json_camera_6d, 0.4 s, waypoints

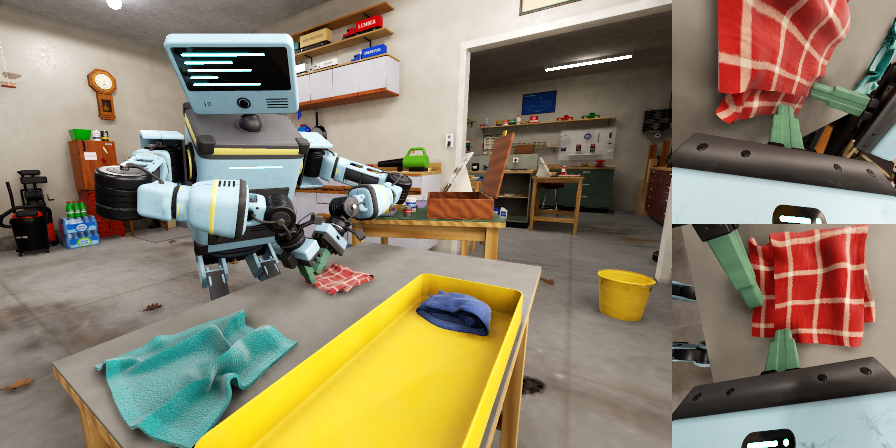R -67 140 827, 29 79 54, 81 10 -58, 0. L -53 128 894, -37 85 -38, -47 -52 -72, 0. Base. Camera 302, -2 -98 -18
{"right": {"position": [-0.067, 0.140, 0.827], "rotation": [0.512, -0.603, 0.611, 0.809, 0.100, -0.579], "gripper": 0.000}, "left": {"position": [-0.053, 0.128, 0.894], "rotation": [0.804, 0.089, -0.587, -0.465, -0.520, -0.716], "gripper": 0.000}, "base": [0.000, 0.000, 0.000]}

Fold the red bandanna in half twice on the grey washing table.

{"right": {"position": [-0.067, 0.141, 0.827], "rotation": [0.513, -0.602, 0.612, 0.809, 0.100, -0.579], "gripper": 0.000}, "left": {"position": [-0.048, 0.127, 0.907], "rotation": [0.805, 0.093, -0.586, -0.465, -0.516, -0.719], "gripper": 0.000}, "base": [0.000, 0.000, 0.000]}
